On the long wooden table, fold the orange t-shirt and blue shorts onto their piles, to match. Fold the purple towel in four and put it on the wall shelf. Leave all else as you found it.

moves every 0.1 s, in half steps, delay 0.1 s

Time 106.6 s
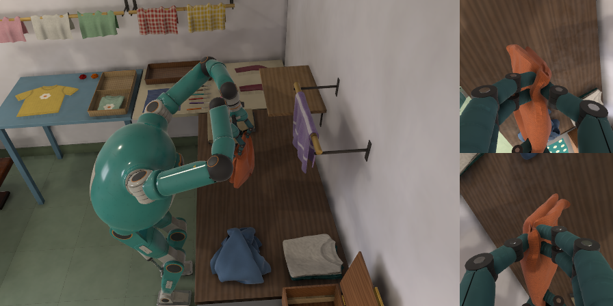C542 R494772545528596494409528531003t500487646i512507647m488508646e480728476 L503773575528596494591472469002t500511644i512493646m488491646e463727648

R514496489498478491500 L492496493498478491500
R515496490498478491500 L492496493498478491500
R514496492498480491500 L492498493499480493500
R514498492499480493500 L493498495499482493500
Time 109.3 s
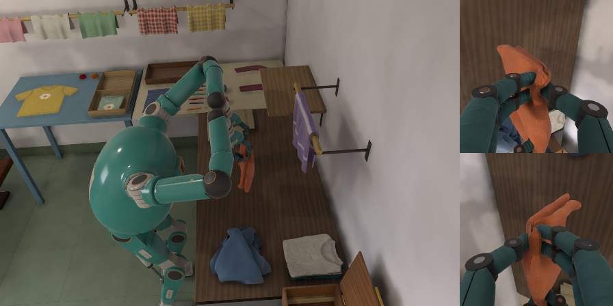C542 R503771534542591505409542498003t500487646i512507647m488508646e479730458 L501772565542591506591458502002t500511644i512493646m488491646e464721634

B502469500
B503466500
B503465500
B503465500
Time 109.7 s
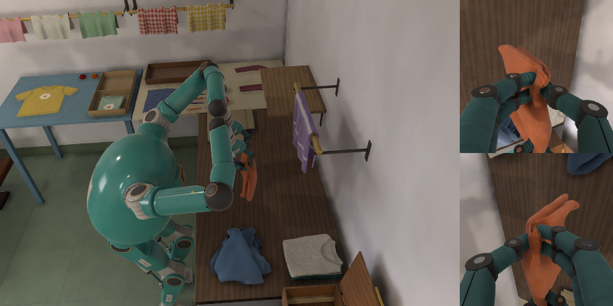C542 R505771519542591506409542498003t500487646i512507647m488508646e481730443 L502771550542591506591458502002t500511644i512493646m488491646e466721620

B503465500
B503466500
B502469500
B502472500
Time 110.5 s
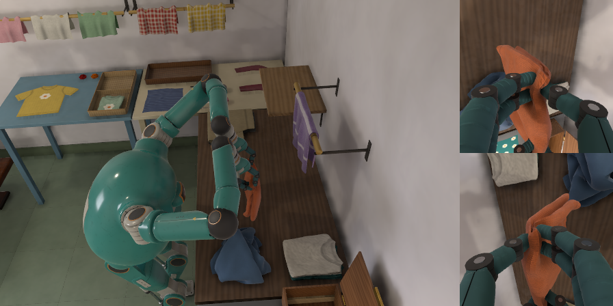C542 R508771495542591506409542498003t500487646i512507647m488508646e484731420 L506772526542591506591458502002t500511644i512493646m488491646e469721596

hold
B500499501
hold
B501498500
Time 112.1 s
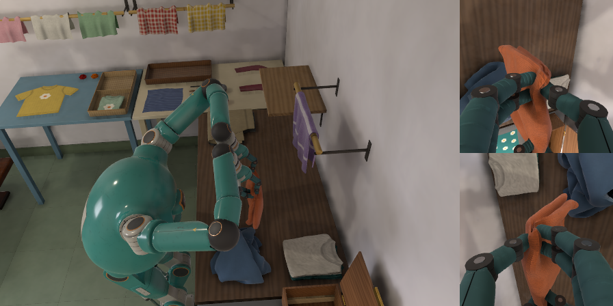C542 R509771486542591505409542498003t500487646i512507647m488508646e485730410 L507772516542591506591458502002t500511644i512493646m488491646e470721586

B501490500
B501489500
B501489500
B501489500
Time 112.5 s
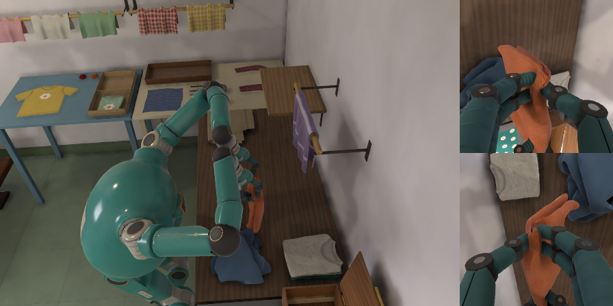C542 R509771481542591505409542498003t500487646i512507647m488508646e486730405 L507771512542591506591458502002t500511644i512493646m488491646e471721581

B501489500
B501490500
B500490500
B500490500
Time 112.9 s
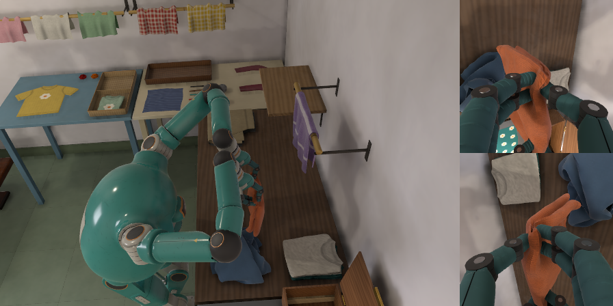C542 R510771476542591505409542498003t500487646i512507647m488508646e486730401 L508772507542591506591458502002t500511644i512493646m488491646e472721577

B501490500
B501491500
B501492500
B501493500
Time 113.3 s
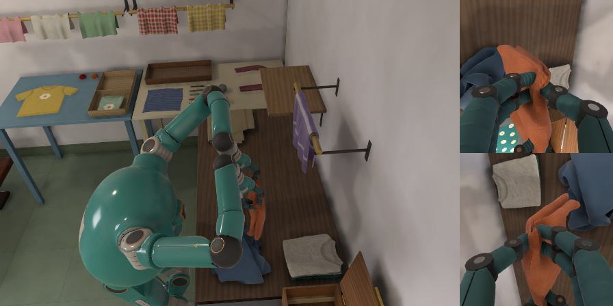C542 R511771472542591506409542498003t500487646i512507647m488508646e487731397 L508772503542591506591458502002t500511644i512493646m488491646e472721573

B501493500
B500494500
B500494500
B500495500
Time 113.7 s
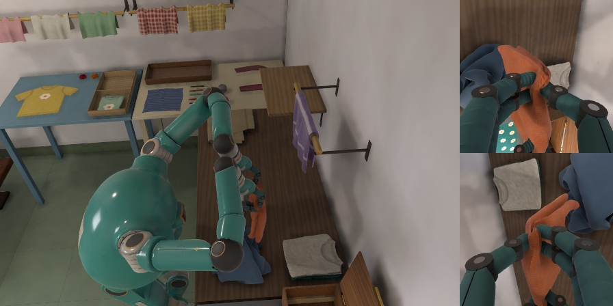C542 R511771470542591505409542498003t500487646i512507647m488508646e487731394 L509772501542591506591458502002t500511644i512493646m488491646e472721570

B500496500
hold
B500498500
hold
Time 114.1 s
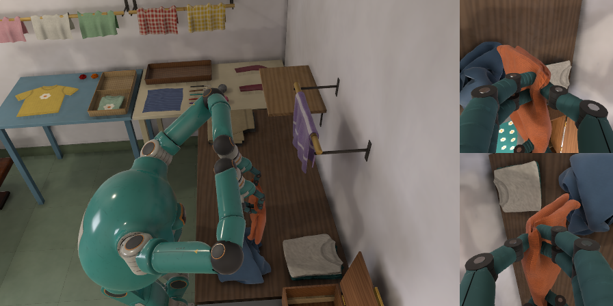C542 R511771469542591505409542498003t500487646i512507647m488508646e487730393 L509772499542591506591458502002t500511644i512493646m488491646e472721569

hold
hold
hold
hold
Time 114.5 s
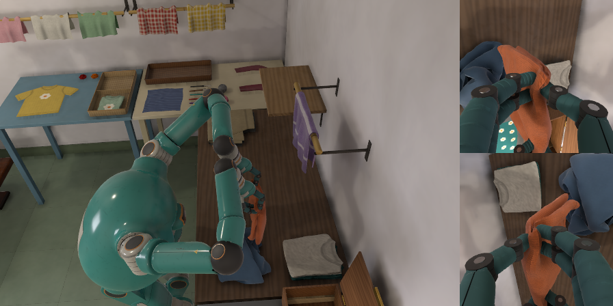C542 R511771468542591505409542498003t500487646i512507647m488508646e487730392 L509772499542591506591458502002t500511644i512493646m488491646e472721569

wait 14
R502500499 L502500499
R503500495 L503500495
R507500489500500497500 L507502489500500497500
R510502484 L510502484
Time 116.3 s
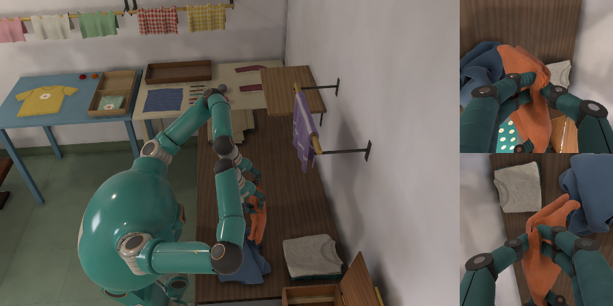C542 R511771468542591505409542498003t500487646i512507647m488508646e487731392 L509772499542591506591458502002t500511644i512493646m488491646e473721568

R514502479501500494500 L514502479501500494500
R520504474501498494500 L517502474499500493500
R525504470499498493500 L524502469499498493500
R528504468501500492500 L527506466501498492500
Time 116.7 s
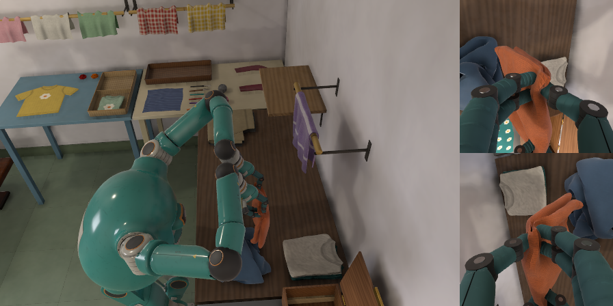C542 R515771463546589506411546497003t500487646i512507647m488508646e485733386 L513772494546589506589454502002t500511644i512493646m488491646e476721562

R532506463501500492500 L530506464500500490500
R536506462501498489500 L533506461500500490500
R537506466501498489500 L536506464501500489500
R537506469501500489500 L537508466501500489500
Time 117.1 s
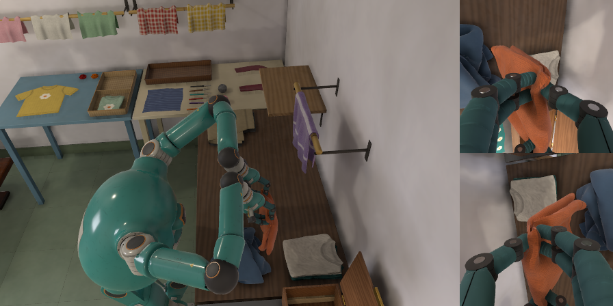C542 R522773455552585507415552497003t500487646i512507647m488508646e482736378 L520773486552585507585448502002t500511644i512493646m488491646e479722554

R539508472501500489500 L538508470499498488500
R539508475500498487500 L538508478499498488500
R539508482500498487500 L539508482501500489500
R540508486501500489500 L539508485501500489500
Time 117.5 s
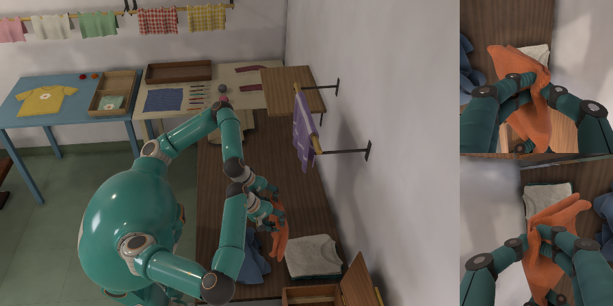C542 R531774449559580508420559497003t500487646i512507647m488507646e480739373 L529775480558581508581441503002t500511644i512493646m488491646e482724548

R543510490501500489500 L541510488500500487500
R542510492501500489500e498508494 L542510492500500487500e505504484
R543510494500500487500 L542510492502500486500
R545510493502498486500 L545510493500498484500
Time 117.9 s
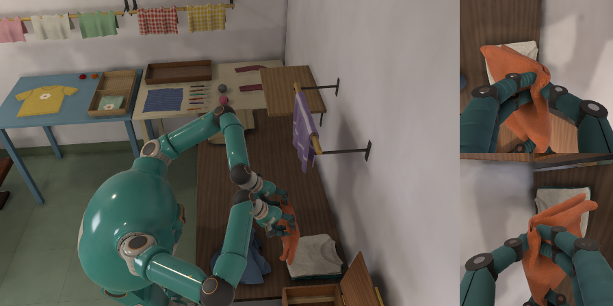C542 R540776447565575508425566498003t500487646i512507647m488507646e481741372 L538777478565575509575434502002t500511644i512493646m488491646e483725544

R546516494502498486500 L545516493500498487500
R548514493502500486500 L548514493502500486500
R548514496502500486500 L549512495500500484500
R549512497502498486500 L550514496500500484500
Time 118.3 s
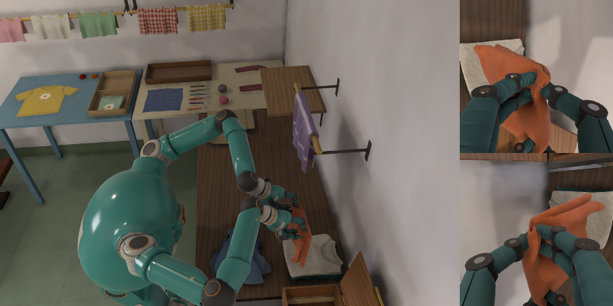C542 R551779445573568509432573498003t500487646i512507647m488507646e482746372 L548780476573568510568427502002t500511644i512493646m488491646e486729540

R550514499502498486500 L549512497500500487500
R550514499502500486500 L549514497501500489500
R550514499501500489500 L550514499501500489500
R548512500501498492500 L550512499500500490500
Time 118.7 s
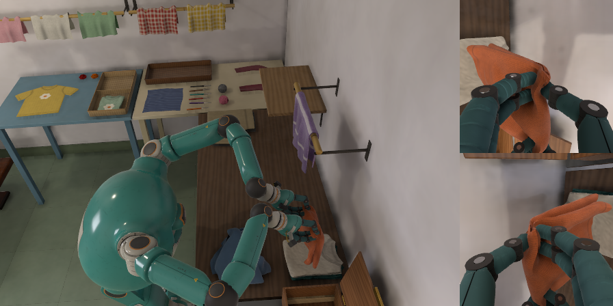C542 R560781445578562510438579498003t500487646i512507647m488507646e483749372 L558782476578562511562422502002t500511644i512493646m488491645e487733538

R548510503501498492500 L548510500499498493500
R548508503501500492500 L547510501499498493500
R548508506501500492500 L546508504501500492500
R548510506501498494500 L546508507502500493500e503512488
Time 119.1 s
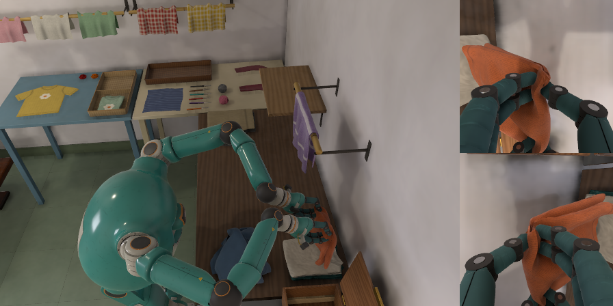C542 R573784445582556511444583498003t500487646i512507647m488507646e487754376 L570784476582556512557418502002t500511644i512493646m488491645e490739534

R549508510501498494500 L547508509501500494500
R547508511501500494500 L547506509499500496500
R544508511501500494500 L544508511499500496500
R541506511e513502526 L539506510499498496500
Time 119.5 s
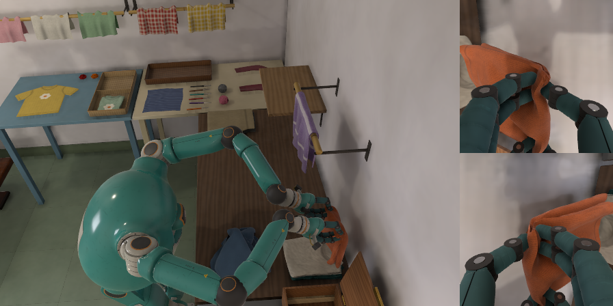C542 R582785447584554512446584498003t500487646i512507647m488507646e489756381 L579786478583554512554416501002t500511644i512493646m488491645e490741531

R536504510500498497500 L536504510
R529500511500498497500 L529504508500500497500
R523504507 L523504507
R518502506 L518502506
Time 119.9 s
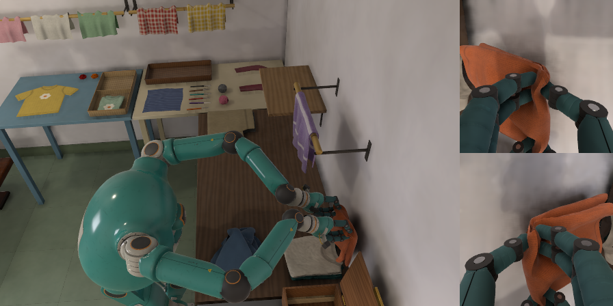C542 R591786449585552513448585498003t500487646i512507647m488507646e492757387 L587787480584552513552415502002t500511644i512493646m488491645e491746529

R512502506 L511500504
R507500502 L506500501
R503500500 L503500500
hold
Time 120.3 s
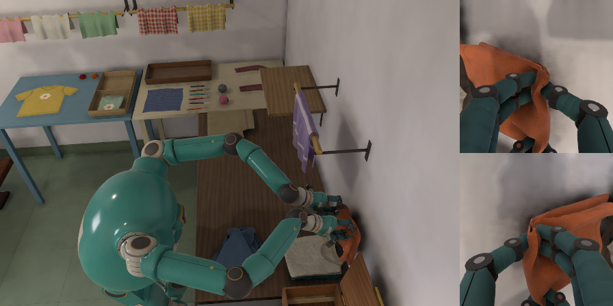C542 R593787450585552513448585498003t500487646i512507647m488507646e493757389 L590787481585552513552415502002t500511644i512493646m488491645e492747528

hold
hold
hold
hold
hold
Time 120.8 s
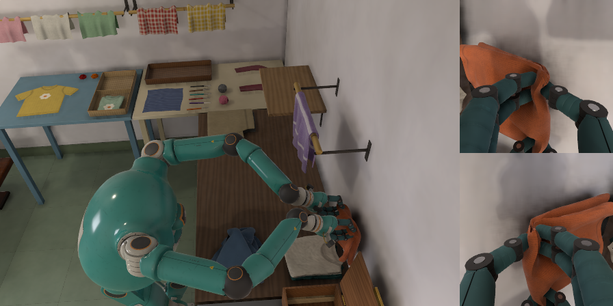C542 R593787450585552513448586498003t500487646i512507647m488507646e493757389 L590787481585552513552415502002t500511644i512493646m488491645e492747528

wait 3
R503502500 L504502499
R507506499 L508506501
R513512500 L513512500
R514516502 L517514502
R511518501 L513518500
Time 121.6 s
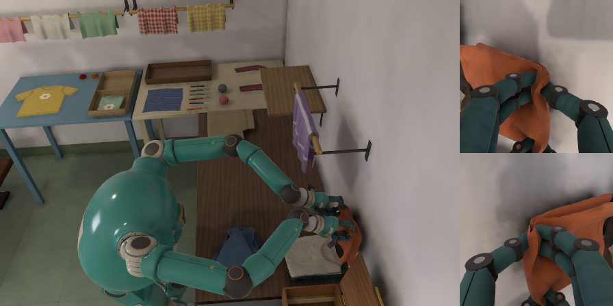C542 R595788450585552513448585498003t500487646i512507647m488507646e494759390 L592789481585552513552415502002t500511644i512493646m488491645e492749526

R506518501 L507520499
R503520500500502500500 L503520500
R501522502 L500522500500502500500
R500524500 L500524500500502503500
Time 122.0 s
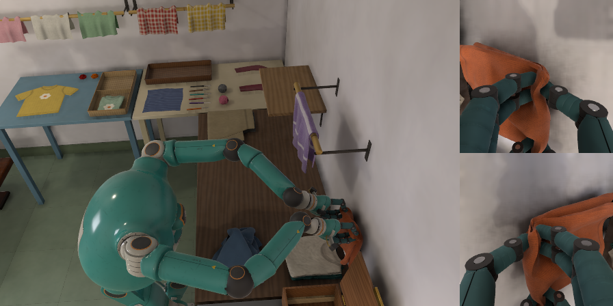C542 R596793450585552512448585498003t500487646i512507647m488507646e494761391 L593793481585552513552415502002t500511644i512493646m488491645e492752526

R500524500500500503500 L501526502500500503500
R500524500 L500526500500500503500
R500524500500500503500 L500524500500500503500
R500520500 L500520500
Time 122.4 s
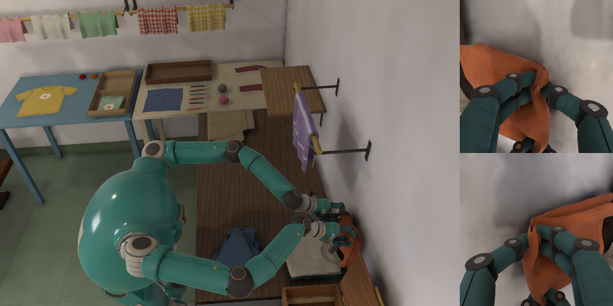C542 R596797450584553512447585498003t500487646i512507647m488507646e495763392 L593798481584553512553416501002t500511644i512493646m488491645e493754525

R500512500 L500514500
R500506500
hold
hold
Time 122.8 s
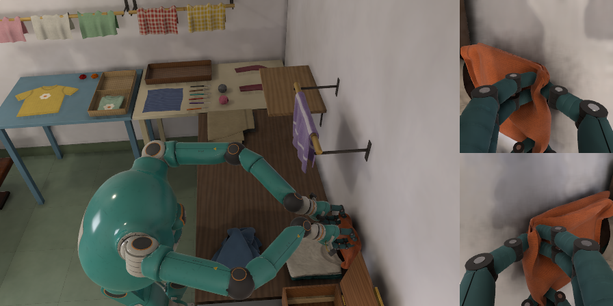C542 R596801450583554512446584498003t500487646i512507647m488507646e495764392 L593801481583554512554416502002t500511644i512493646m488491645e493756525

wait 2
R497500500 L497500500
R494500499 L494500499
R492500499 L492498499
R489498499 L489498499
